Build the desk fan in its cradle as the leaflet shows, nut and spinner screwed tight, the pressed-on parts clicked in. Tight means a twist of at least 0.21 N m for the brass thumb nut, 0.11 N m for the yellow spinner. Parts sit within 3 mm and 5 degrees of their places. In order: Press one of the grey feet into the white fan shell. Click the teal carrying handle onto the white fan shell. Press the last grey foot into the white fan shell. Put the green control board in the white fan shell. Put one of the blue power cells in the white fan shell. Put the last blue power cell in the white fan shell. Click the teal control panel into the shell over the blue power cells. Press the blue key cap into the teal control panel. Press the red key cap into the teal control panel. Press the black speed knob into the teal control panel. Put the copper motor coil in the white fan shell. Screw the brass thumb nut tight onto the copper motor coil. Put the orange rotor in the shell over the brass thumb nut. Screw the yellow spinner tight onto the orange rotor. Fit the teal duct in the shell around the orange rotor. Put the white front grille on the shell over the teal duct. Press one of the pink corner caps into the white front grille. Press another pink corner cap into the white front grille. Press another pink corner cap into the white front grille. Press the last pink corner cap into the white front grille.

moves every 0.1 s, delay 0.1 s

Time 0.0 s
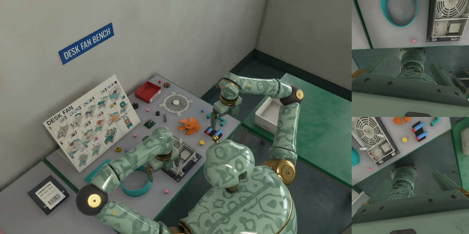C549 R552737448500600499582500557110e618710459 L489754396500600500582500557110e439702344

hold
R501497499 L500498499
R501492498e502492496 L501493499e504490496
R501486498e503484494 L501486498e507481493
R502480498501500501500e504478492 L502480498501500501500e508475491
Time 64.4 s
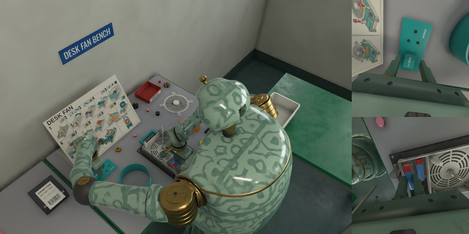C549 R503794433500600500424500565017e551748487 L408799424500600500575500434050e429718358

hold
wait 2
R500507499499500501500 L500506501500499499500
R500514499498501501500 L500513502
R500515499 L500516501
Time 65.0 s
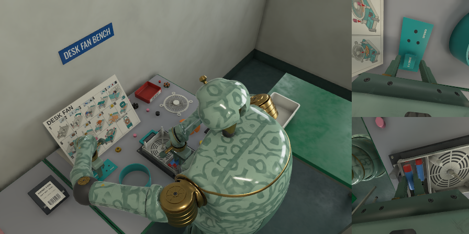C549 R503797433500600499424500565017e553751486 L408801424501600500576499435050e429720360

R500511499 L500514500
R500508499 L500509500
R500505499 L500505500
hold
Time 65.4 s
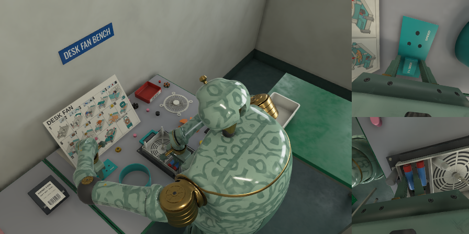C549 R503801433499600499424501565017e554753485 L408806424501600500576499435050e430722361

hold
L500499500501499500473
hold
L500500499500500500500
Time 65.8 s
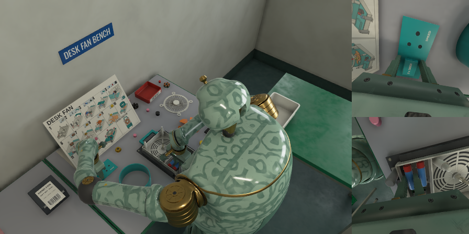C549 R503801433499600499424501565017e554753485 L408806424501600500576500435050e431723361

hold
hold
hold
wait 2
R500504499
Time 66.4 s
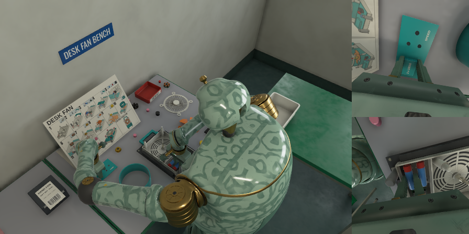C549 R503801433499600499424500565017e554753485 L408806424501600500576499435033e431723361

R500508499
R501510499e506509495
R501509499
R501509499
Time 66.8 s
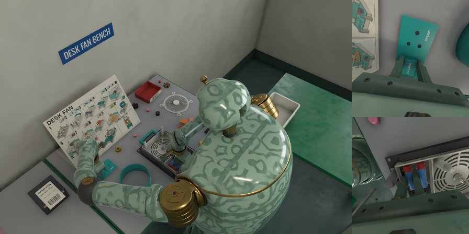C549 R503802433499600499424500565017e555754484 L408806424501600500576500435033e431723361

R501509499499500500500
hold
hold
R501505499
R501501499500500500510
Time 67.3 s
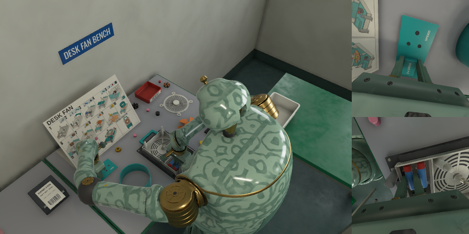C549 R503802433499600498424500565017e556755484 L408806424501600500576500435033e430723361

R501500499
hold
hold
hold
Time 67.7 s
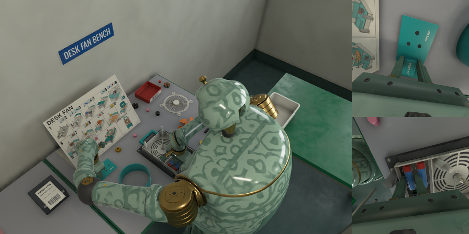C549 R503802433498600498424500565024e556755484 L408806424501600500576499435033e430723361

R501500498500500499495
R501497498 L502498500
R501486500500500500500 L505488501
R501473503 L510477502
R505468512500502500500 L522471503
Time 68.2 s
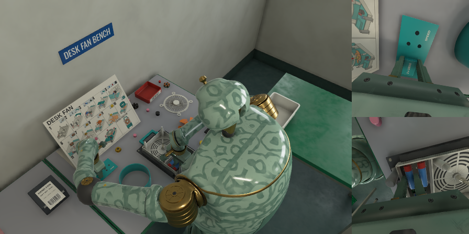C549 R503800433499600498424500565019e554753485 L409805424501600500576500435033e430722360

R510469523500504500511 L534469505
R515473535500506499500e522478525 L541469507500500500500
R517478543500507499500 L545471508
R519483546500508499500 L548478508
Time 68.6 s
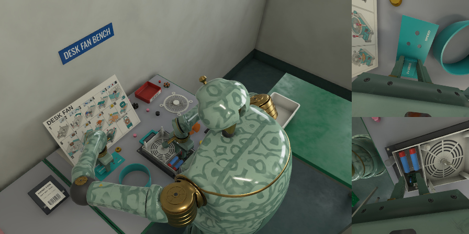C549 R506787442499600498428500569030e558743494 L422792426500600501576500435033e427714357

R519488547500508499500 L551485509
R519499547501508499500 L552490509
R520507548501508500500e545495505 L552491509
R520511548500507500500e544497501 L552492508e507490523
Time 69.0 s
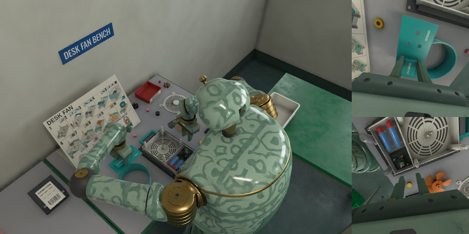C549 R515783465499600499437500578030e580735503 L446784430500600500576500435033e428708363

R520513548500507499500 L553492508
R519513547501508499500 L552493509
R519512547501508500500 L552495509
R520512547501508500500 L553497508500500500500
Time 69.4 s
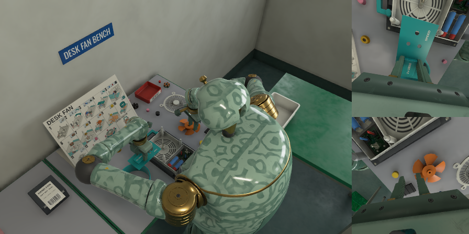C549 R522788484500600499445501584030e592733503 L465781433500600500576500435033e431705372

R520512547501508500500 L553498508
R519512547501508500500 L552499509
R519512547501507500500 L551501508
R519512546501507500500 L545507507
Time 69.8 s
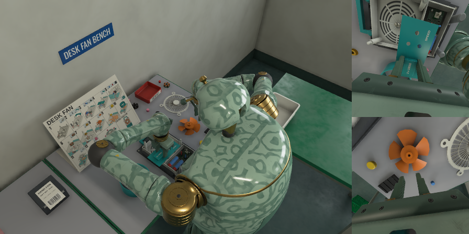C549 R531794507500600499457500590030e604728502 L490781438500600500576500435033e443704390

R517511544501507500500 L536514505
R513509534500506499500 L522517503
R509507522500504500500 L510516501
R504504510501502500500 L503510500
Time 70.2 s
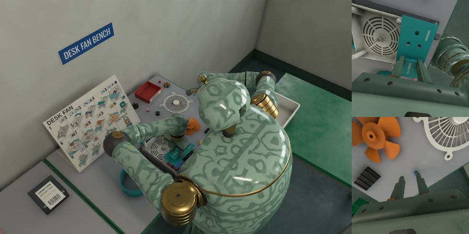C549 R538798523500600499465501594030e605728502 L503786439500600499576500436033e449707397

hold
R500499500
hold
hold
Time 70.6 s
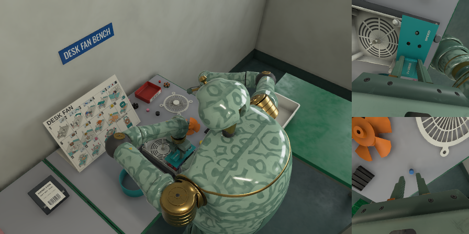C549 R539799526500600500467500594030e605728502 L504789440500600500576500435033e450709397

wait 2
R498507500499500500500 L500508498
R495514501 L500516497500499500500
R496517501499500501500 L500515498
R498515501 L500511499
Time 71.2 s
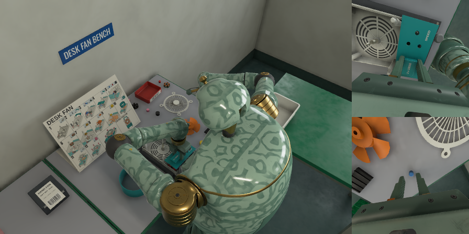C549 R538802526500600499467501594030e603730501 L504792439500600500577500436033e450712397

R500510501 L501510499
R500505499 L501511499
R500502499 L500508500
hold
